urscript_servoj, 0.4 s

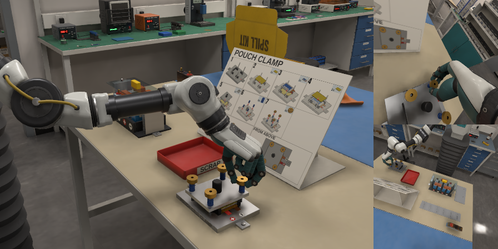R joints 32 30 57 4 -62 37, 543 -567 73, 0 0 -100, 67 -74 0, 16, tips 15 30 124, 25 61 125, 5 61 124, -10 43 56, -22 42 51. Torso joints 415. Base. Camera 48 -1098 514, 50 77 -40, 83 -55 -1
servoj([0.5619, 0.5234, 1.0009, 0.0630, -1.0790, 0.6486])
rq_move(213)
set_thumb([0.015, 0.030, 0.124])
set_index([0.025, 0.061, 0.125])
set_middle([0.005, 0.061, 0.124])
set_ring([-0.010, 0.043, 0.056])
set_little([-0.022, 0.042, 0.051])
set_torso([0.415])
set_base([0.000, 0.000, 0.0000])

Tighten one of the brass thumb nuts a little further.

servoj([0.6059, 0.4851, 0.9388, -0.0710, -1.1234, 0.8241])
rq_move(253)
set_thumb([0.025, 0.066, 0.108])
set_index([0.020, 0.041, 0.117])
set_middle([0.005, 0.046, 0.117])
set_base([0.000, 0.000, 0.0001])
